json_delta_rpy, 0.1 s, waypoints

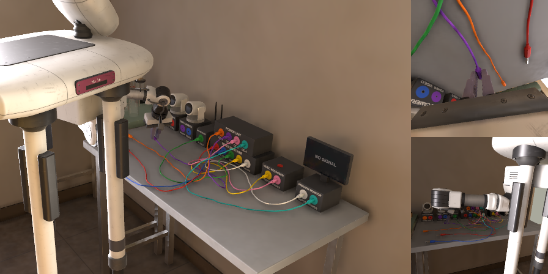R 726 148 906, 21 31 -93, -82 57 1, 11. Base. Camera -817 -965 1729, 80 45 -40, 51 -86 6

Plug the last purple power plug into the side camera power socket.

{"arm": {"position": {"x": 32.0, "y": 3.3, "z": 20.4}, "rotation": {"roll": -0.4, "pitch": -0.2, "yaw": -20.0}, "grip": 0.00}, "base": {"forward": 0.3, "left": -0.1, "turn_left": 0.0}}
